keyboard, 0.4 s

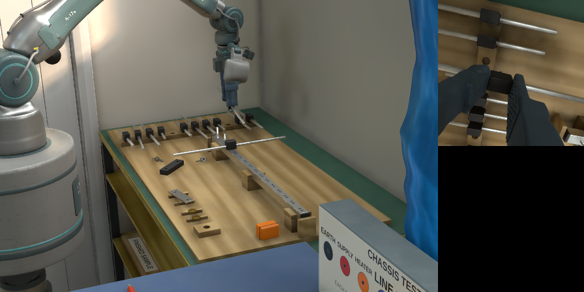R 10 595 2084, 2 100 3, 25 3 -97, 26. Base. Camera 707, -2 33 94, 100 5 0

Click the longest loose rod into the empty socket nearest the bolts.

> a2 r11 s71 k1 e19 x12
